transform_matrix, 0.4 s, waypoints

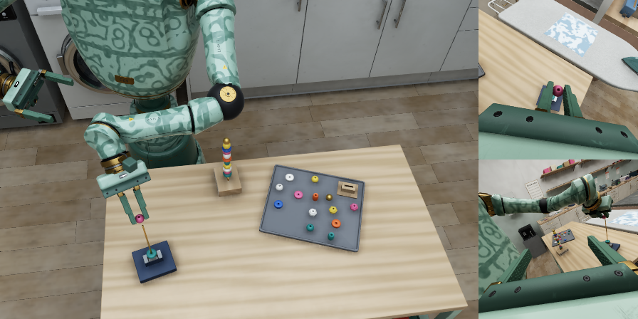R 344 -83 317, 2 100 -7, 99 -3 -14, 110. L 578 209 232, 52 46 -72, 66 -75 0, 20. Base. Camera 1075 565 1204, -59 -14 -80, -23 97 0
right matrix: 0.140 0.990 0.024 0.344 0.067 -0.033 0.997 -0.083 0.988 -0.138 -0.071 0.317; gripper: 0.110
left matrix: 0.542 0.658 0.522 0.578 0.475 -0.753 0.456 0.209 0.693 0.000 -0.721 0.232; gripper: 0.020
base: 0.000 0.000 0.000

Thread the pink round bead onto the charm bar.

right matrix: 0.141 0.990 0.023 0.345 0.066 -0.033 0.997 -0.083 0.988 -0.139 -0.070 0.317
left matrix: 0.543 0.656 0.524 0.587 0.475 -0.754 0.453 0.217 0.693 0.003 -0.721 0.217; gripper: 0.017
